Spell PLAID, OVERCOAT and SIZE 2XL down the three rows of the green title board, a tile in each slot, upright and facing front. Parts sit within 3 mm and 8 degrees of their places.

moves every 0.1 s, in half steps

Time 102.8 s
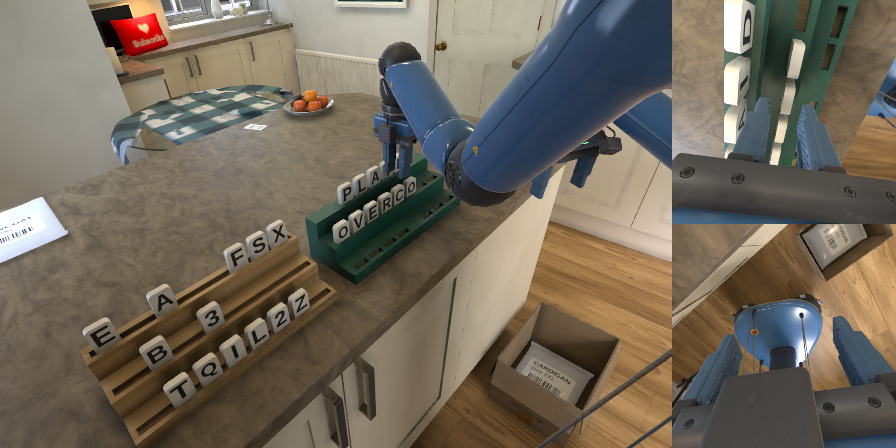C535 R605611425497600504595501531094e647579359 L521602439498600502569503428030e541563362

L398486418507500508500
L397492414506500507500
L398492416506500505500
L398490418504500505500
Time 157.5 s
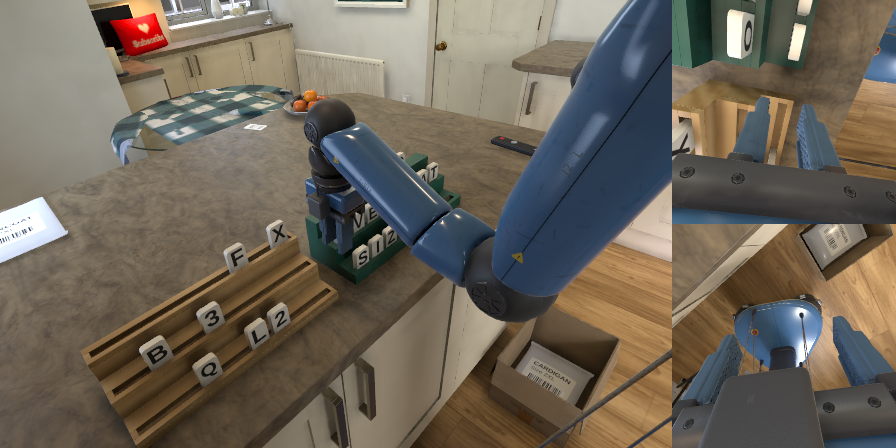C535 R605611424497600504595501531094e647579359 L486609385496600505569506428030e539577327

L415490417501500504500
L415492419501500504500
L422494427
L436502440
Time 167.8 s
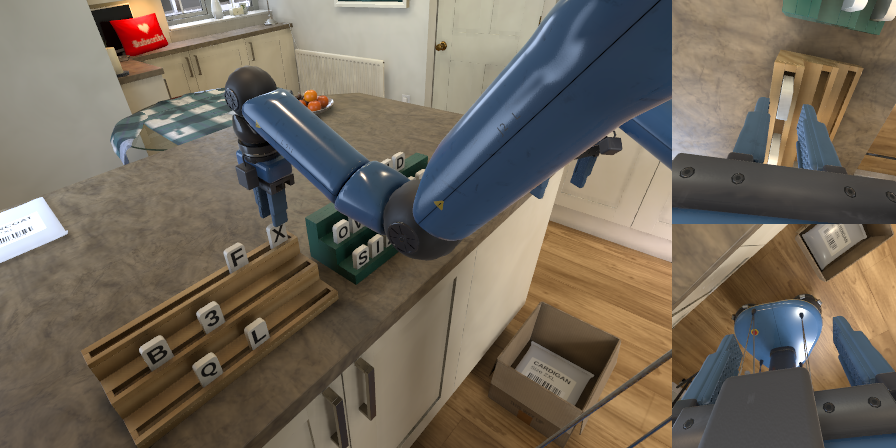C535 R605611424497600504595501531094e647579359 L460599396497600503569505428030e518566344

L500540500492500494500
L500530500
L500518500499500498470
L502510499
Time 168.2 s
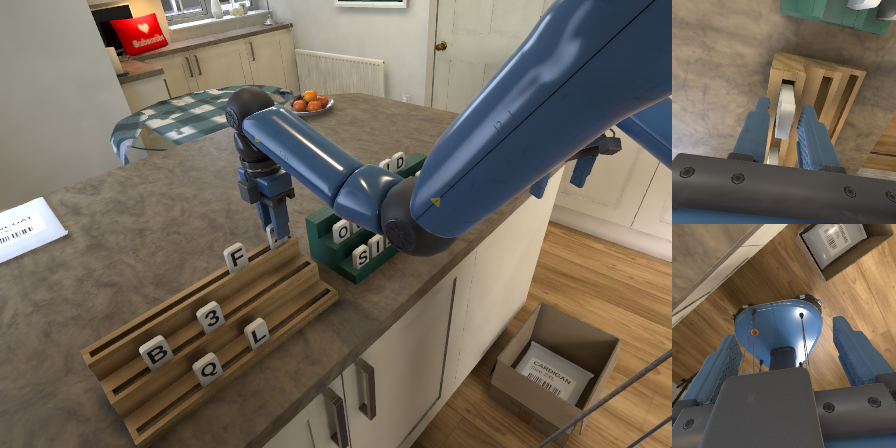C535 R605611424498600504595501531094e647579359 L460606396500600500569499428030e517566344

L502504499
hold
hold
hold
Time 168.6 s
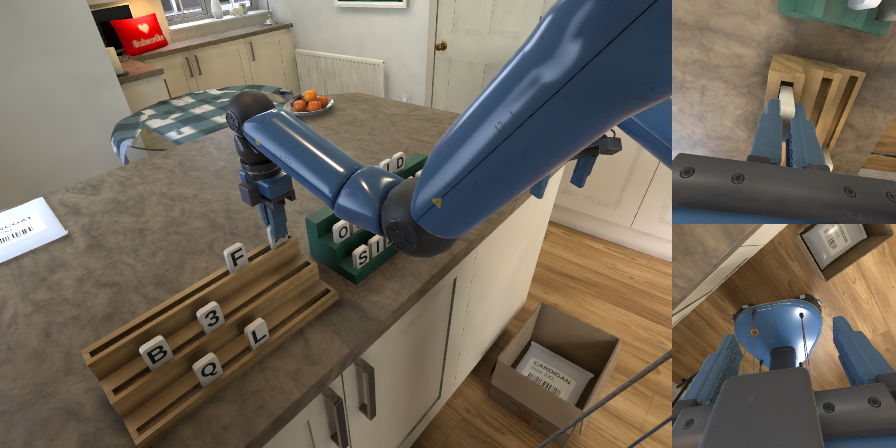C535 R605611424498600504595501531094e647579359 L460607396500600500569499428011e518566344

hold
hold
hold
L501486498506500507500
L503472497512500513500
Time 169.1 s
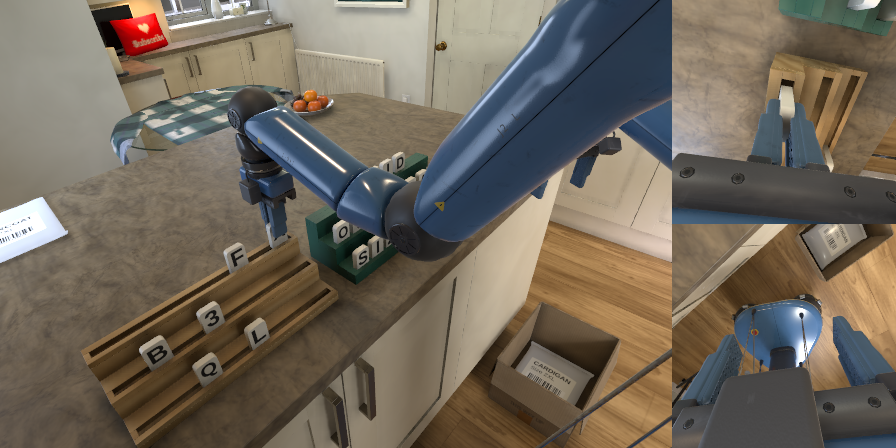C535 R605611425498600504595501531094e647579359 L460604396497600503569504428011e519567343

L507450496515500514500
L515434500517500516500
L533438513515500514500
L556454527509500510500
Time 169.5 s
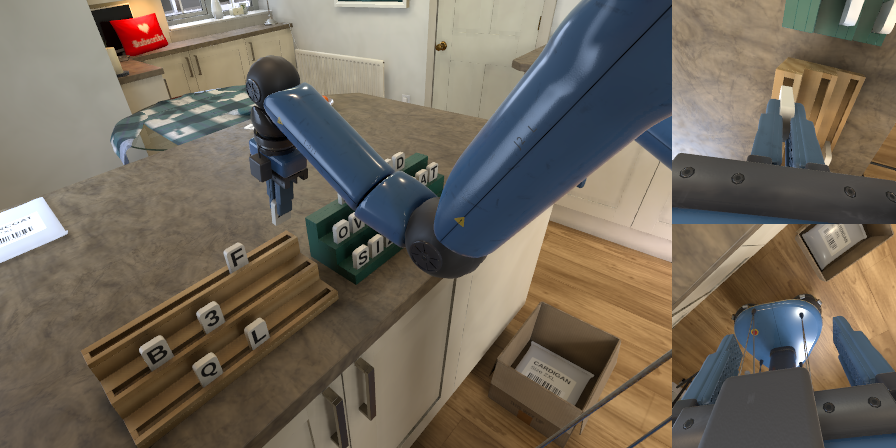C535 R605611424498600504595501531094e647579359 L466592398486598515568521430011e524570339

L582480544506500505500
L601502558
L609512564499500498500
L611516563497500497500
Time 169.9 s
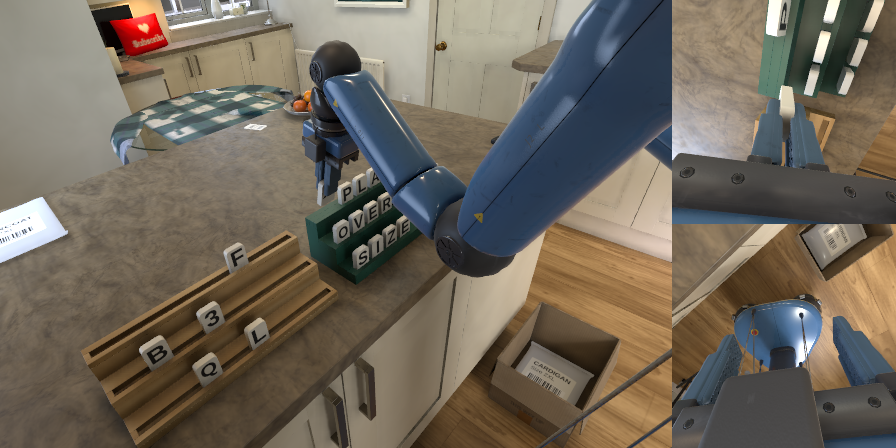C535 R605611425498600504595501531094e647579359 L488592410485598515568522430011e533573341

L610516561497500497500
L611514563499500496500
L611514563499500496500
L611516563496502495500
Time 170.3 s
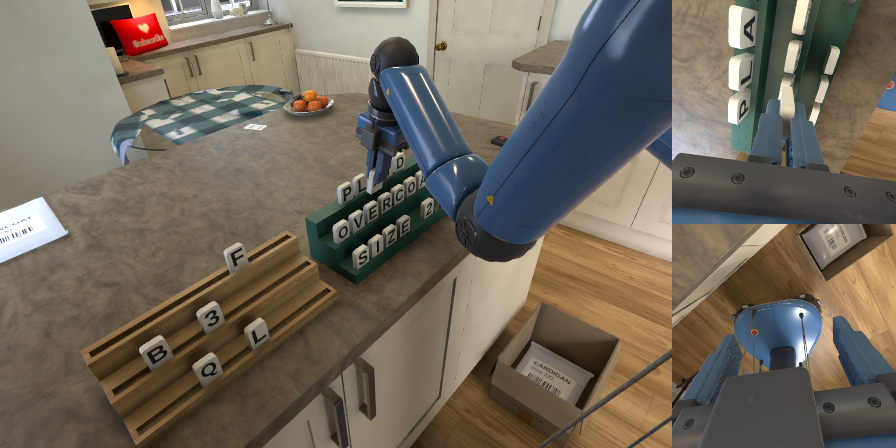C535 R605611424498600504595501531094e647579359 L513596424487598513568519429011e542572347

L611516565496502493500
L609514566493500492500
L607516564493500492500
L602522562493500492500
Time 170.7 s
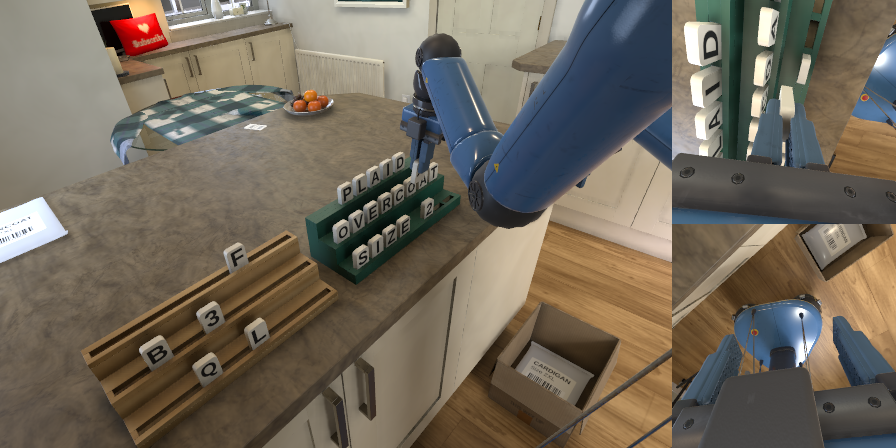C535 R605611424498600504595501531094e647579359 L538600439492599507569511428011e548567357

L584532550493500490500
L559540539493500490500
L532536522493500490500
L509526508493500492500
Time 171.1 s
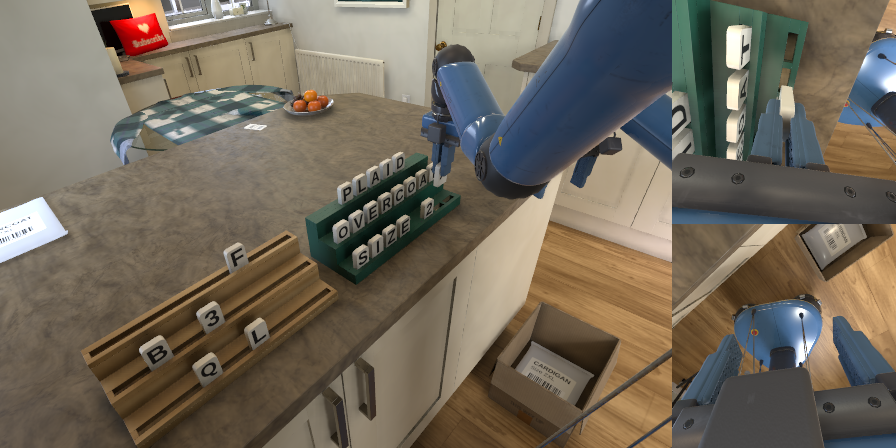C535 R605611425497600504595501531094e647579359 L549608446499600501569501428011e552562366

L498514501
L498504501
hold
hold
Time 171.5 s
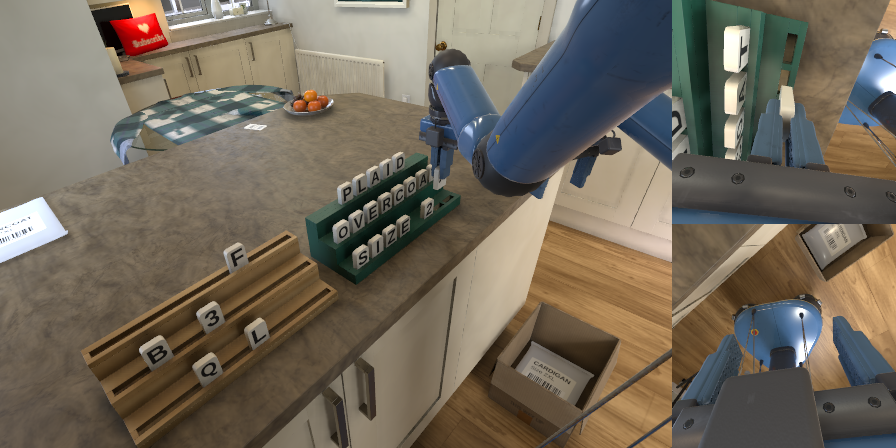C535 R605611424498600504595501531094e647579359 L549609446500600500569500428011e552561367

L500510500
L499524502
L499542502
L500554500
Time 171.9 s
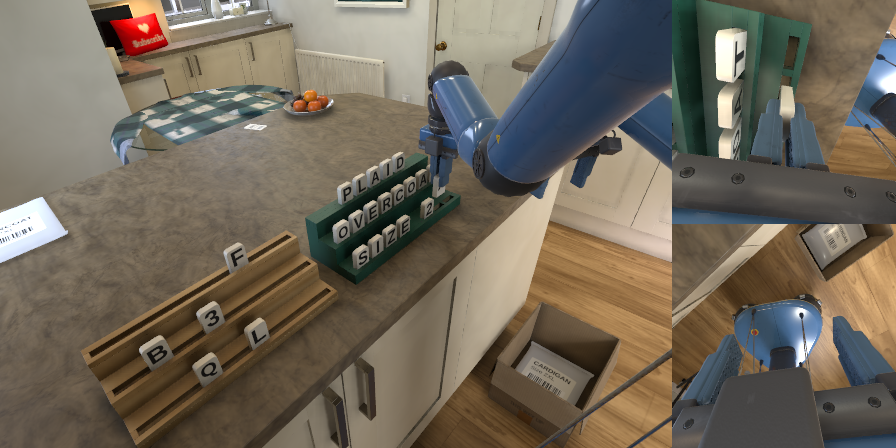C535 R605611424497600504595501531094e647579359 L549616446500600500569500428011e552561367

L500550500
L500536500
L500526500
L501520498
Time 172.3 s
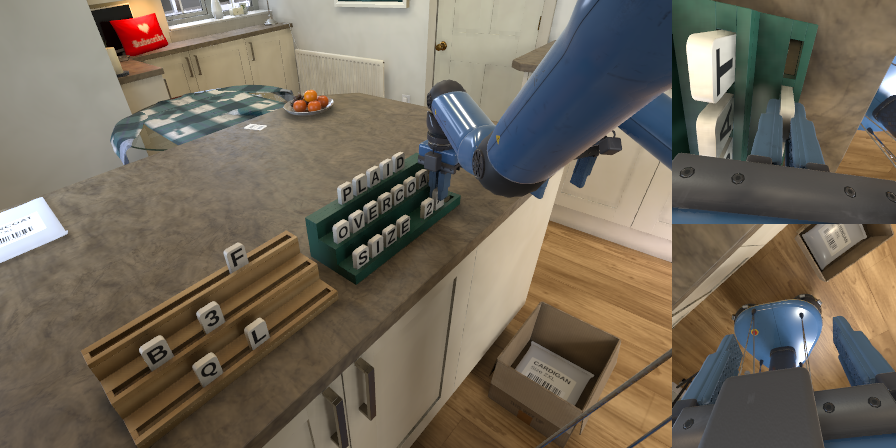C535 R605611424497600504595501531094e647579359 L549624446500600500569500428011e552561367

L500518500
L500516500
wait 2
L500500500
hold
L500500500500500500519
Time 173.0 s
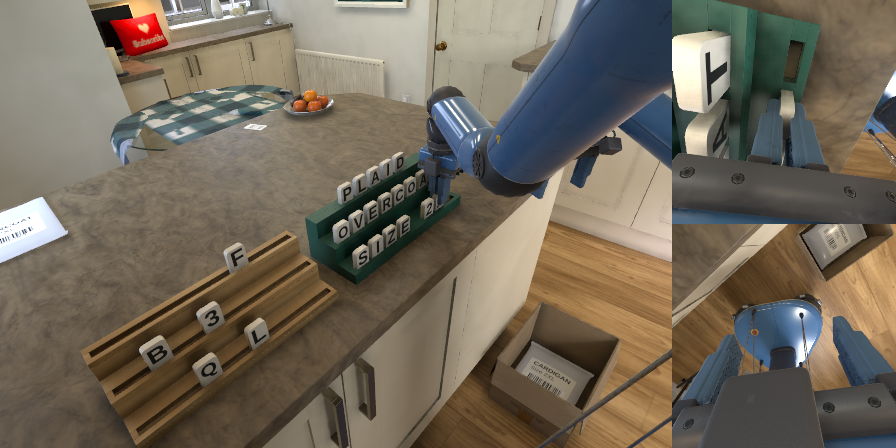C535 R605611424497600504595501531094e647579359 L549627446500600500569500428011e552561367

hold
hold
hold
hold
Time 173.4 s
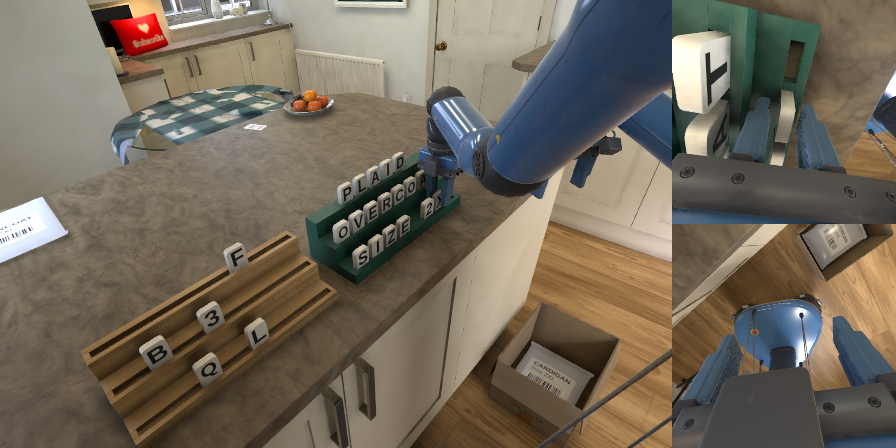C535 R605611424498600504595501531094e647579359 L549627446500600500569500428030e552561367

hold
hold
L500488500
L499474498
L494458493
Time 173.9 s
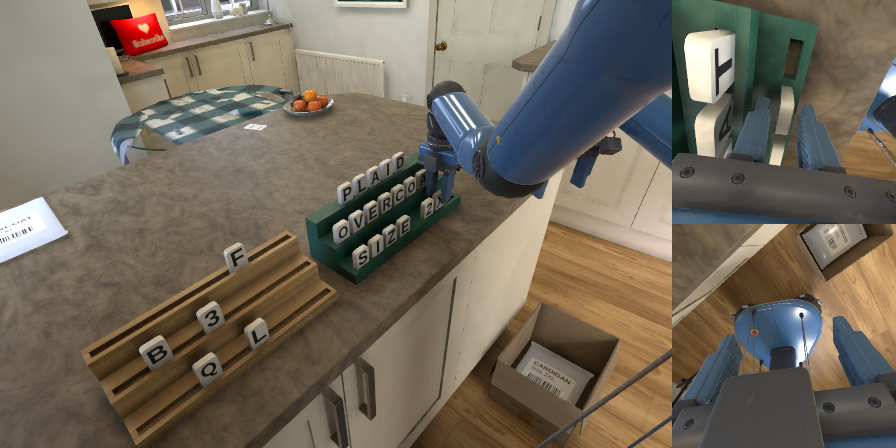C535 R605611424497600504595501531094e647579359 L549623446500600500569500428030e552562366

L485448484
L464454463
L441466442
L423478425
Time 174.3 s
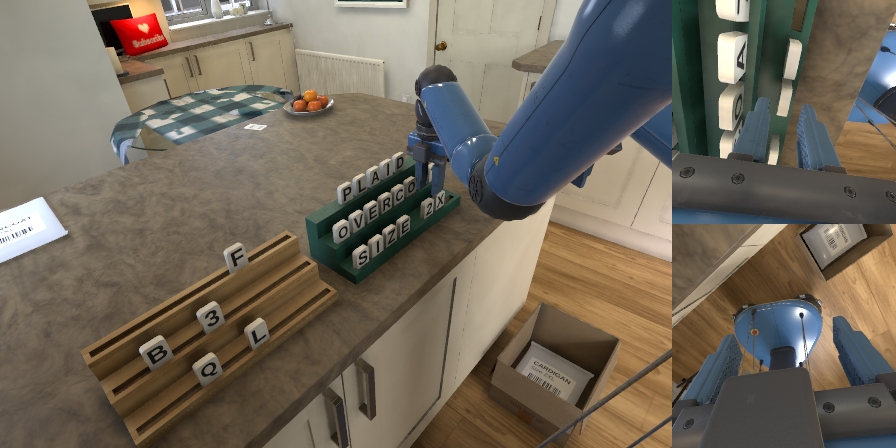C535 R605611425497600504595501531094e647579359 L539613437500600501569500428030e549566360

L414488415
L411494412
L409494412
L411494412501500502500
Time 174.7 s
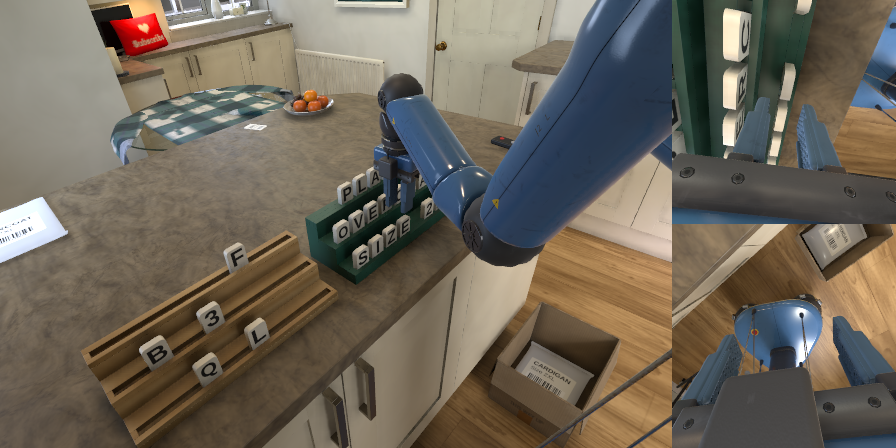C535 R605611424497600504595501531094e647579359 L519611418500600501569501428030e544573345

L411494412504500505500
L411494412
L411492412501500504500
L409492412501500504500
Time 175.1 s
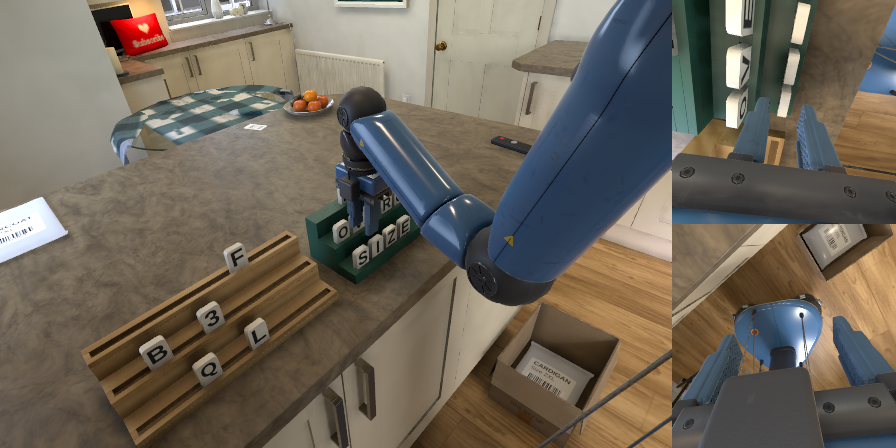C535 R605611424497600504595501531094e647579359 L499610398497600504569505428030e541576333

L409494412501500504500
L409494412501500504500
L411492412501500504500
L411492412501500504500
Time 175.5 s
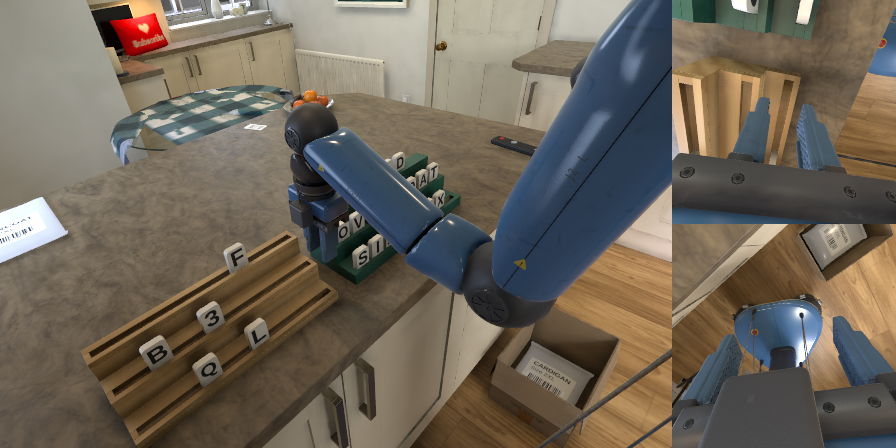C535 R605611424497600504595501531094e647579359 L479608379496600506569507428030e538577326

L409494412501500504500
L409494412
L414496415
L426502428
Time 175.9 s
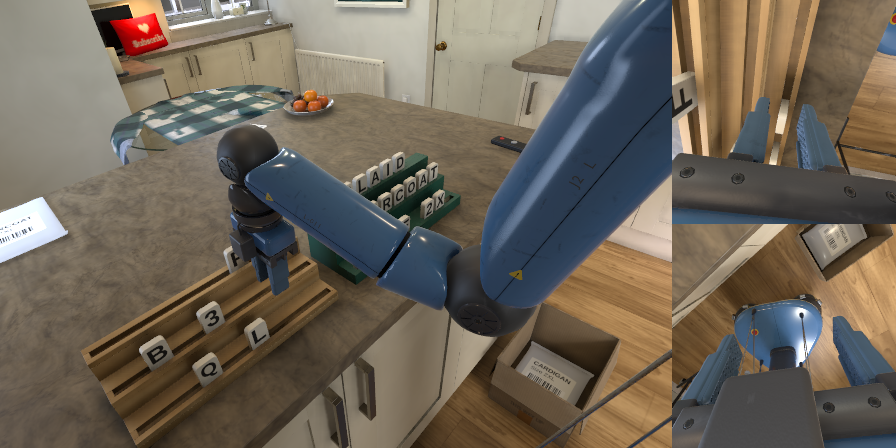C535 R605611424497600504595501531094e647579359 L460607360495600507569509428030e532576323

L441508442496498499500
L462512463492500494500
L480514483491500492500
L494510493493500496500
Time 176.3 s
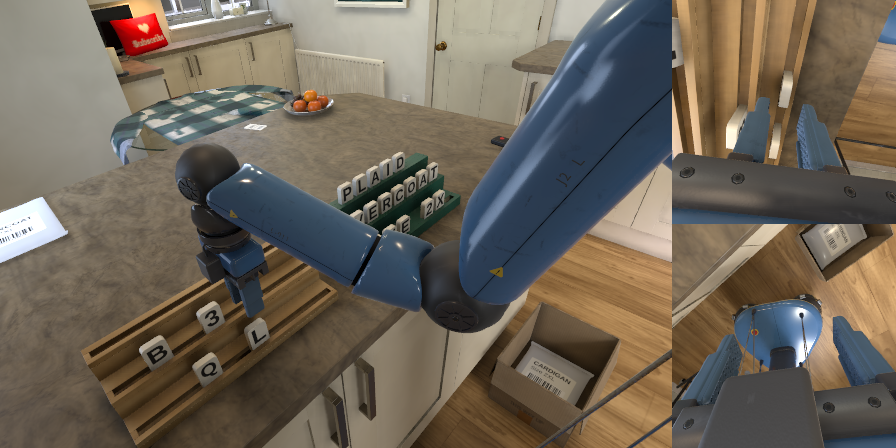C535 R605611424498600504595501531094e647579359 L453610354499600502569502428030e525574323

hold
hold
L501514498
L499532498499500498500
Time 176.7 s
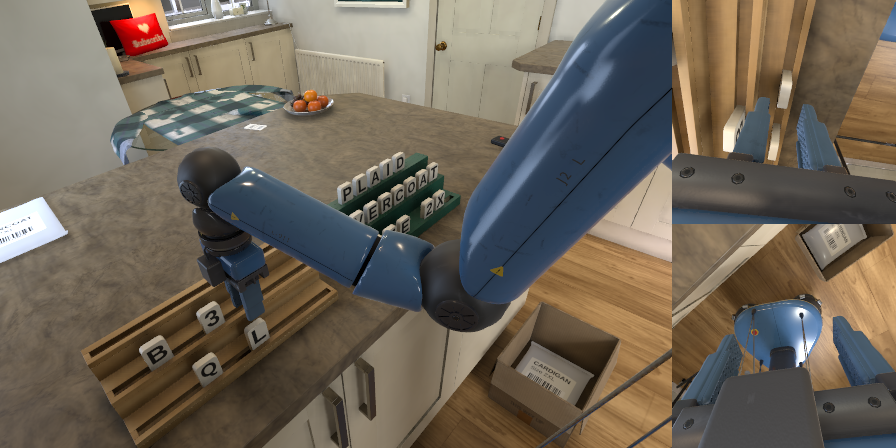C535 R605611424497600504595501531094e647579359 L453612353499600501569501428030e525574323

L499554498
L500566500499500498500
L500556500
L500536500500500500470
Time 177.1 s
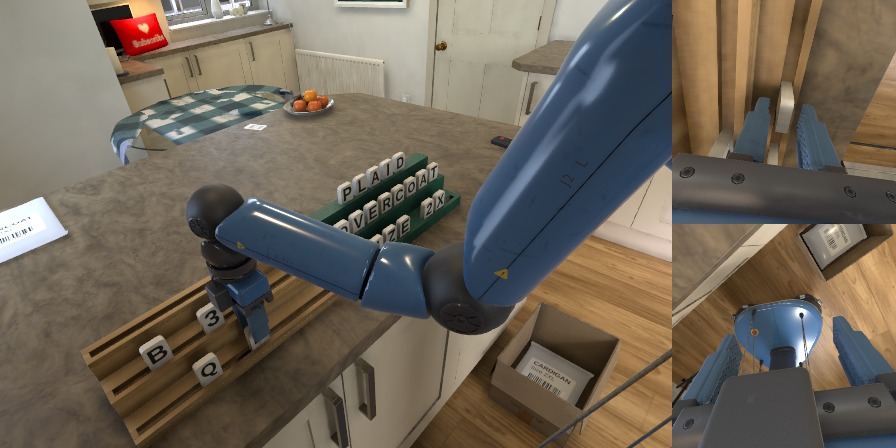C535 R605611424498600504595501531094e647579359 L453624353501600500569500428030e526575323

L502520499
L502508499
L500502500
hold
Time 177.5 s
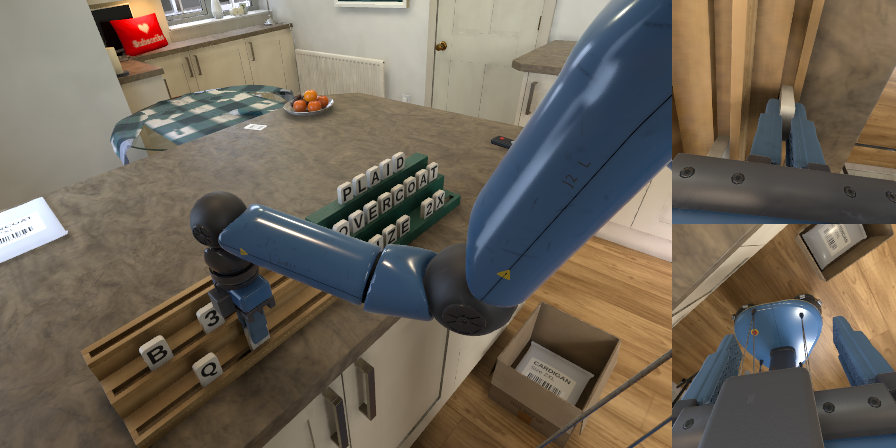C535 R605611424497600504595501531094e647579359 L453626353501600500569500428011e526575323

hold
hold
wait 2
L500488500
L500474500501500502500
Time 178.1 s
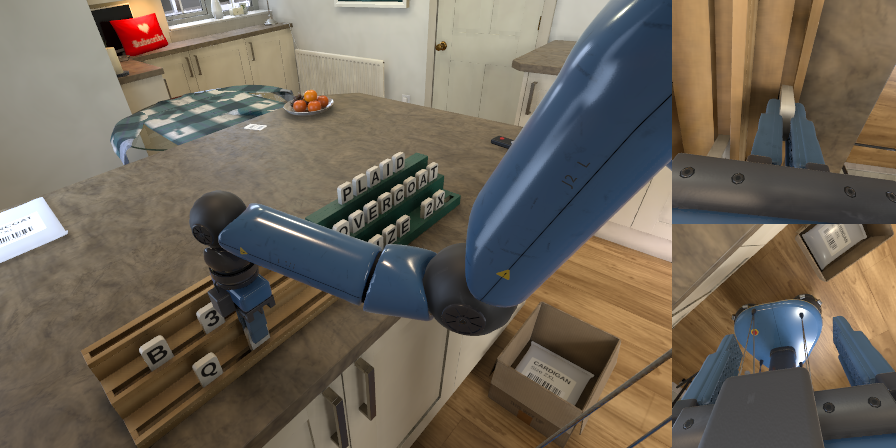C535 R605611424498600504595501531094e647579359 L453625353501600500569500428011e526575323

L502450501501500504500
L510432505503500503500
L525434520506500505500
L545446539506500505500
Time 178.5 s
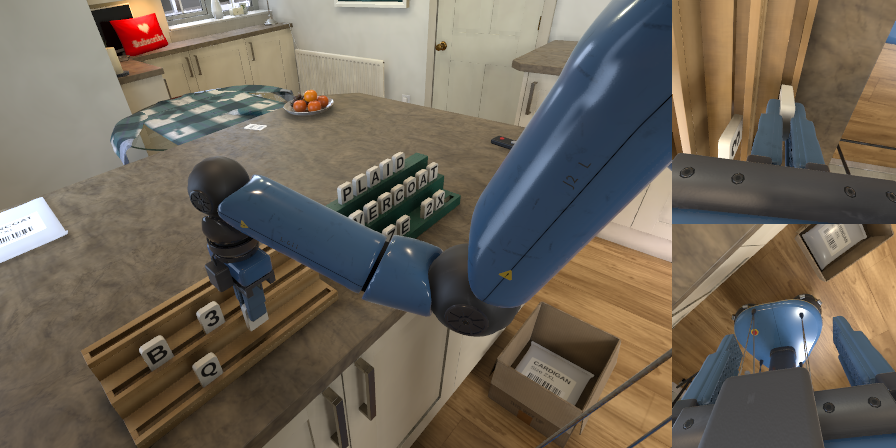C535 R605611424498600504595501531094e647579359 L456613356497600503569504428011e528576323

L566464562503500503500
L582482578502500501500
L588494586502500501500
L591498588504500501500
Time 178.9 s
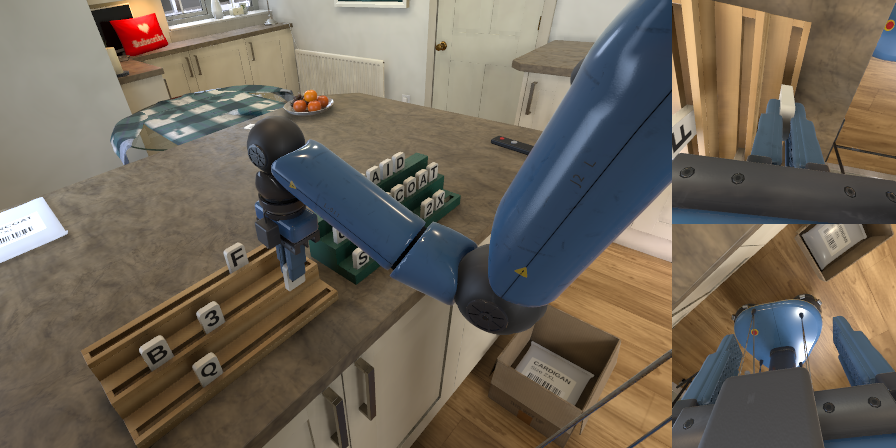C535 R605611424498600504595501531094e647579359 L473607371494600505569508428011e536577324

L591498588
L591498588502500499500
L591498588
L589498588
